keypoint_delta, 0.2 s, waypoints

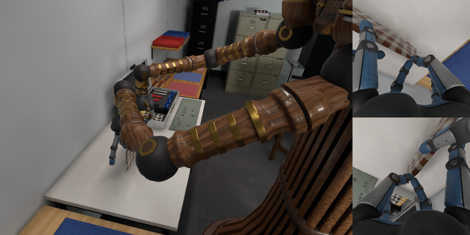R -147 649 970, -1 100 1, -93 -1 38, 0, tips 0 -8 179, 127 0 173, 0 10 179, -115 0 177. L -189 649 770, -1 100 0, 92 1 -38, 0, tips 0 10 179, 124 0 174, 0 -8 178, -115 0 177. Base. Camera 1640, 3 53 85, 100 -6 0

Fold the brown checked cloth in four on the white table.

R588500491504500498504500498t500521486i503500498m500470478r500500500 L589500491502500498502500498t500479486i505500496m500528480r500500500 B500500500
